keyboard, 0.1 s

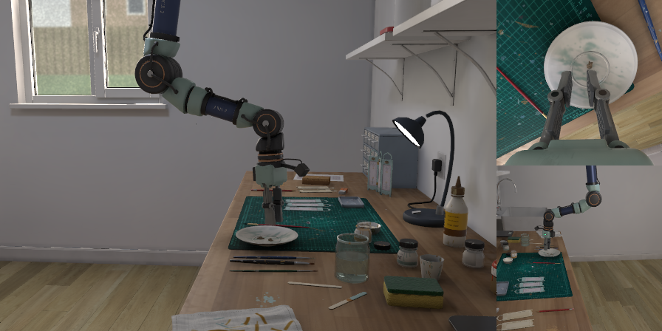R 64 313 1169, 6 100 -7, -61 -2 -80, 21. Base. Camera 377, 0 15 99, 100 0 0

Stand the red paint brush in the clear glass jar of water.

> d4 w17 i1 q3 j1
